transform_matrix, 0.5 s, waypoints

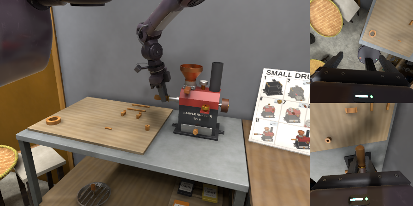R 563 -358 128, 13 -26 -95, 95 -24 20, 21. L 462 212 353, 0 0 -100, 0 -100 0, 110. Base. Camera -313 -365 439, 93 5 -36, 6 -100 2
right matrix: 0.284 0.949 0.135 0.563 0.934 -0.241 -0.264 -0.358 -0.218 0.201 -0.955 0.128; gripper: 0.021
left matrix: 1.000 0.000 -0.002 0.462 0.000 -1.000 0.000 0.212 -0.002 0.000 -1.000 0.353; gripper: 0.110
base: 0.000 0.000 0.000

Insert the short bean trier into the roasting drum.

right matrix: 0.283 0.950 0.134 0.555 0.933 -0.241 -0.266 -0.391 -0.220 0.201 -0.955 0.126; gripper: 0.000
left matrix: 1.000 0.001 -0.003 0.462 0.001 -1.000 0.001 0.212 -0.003 -0.001 -1.000 0.352
